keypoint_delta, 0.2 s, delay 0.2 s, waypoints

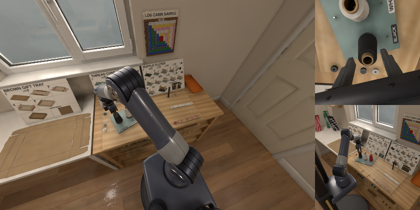R -313 640 439, 1 100 1, 62 0 -78, 52. Base. Camera 1533, 0 78 63, 100 0 0

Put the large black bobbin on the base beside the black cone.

R427471468494497498521498550 B500500500
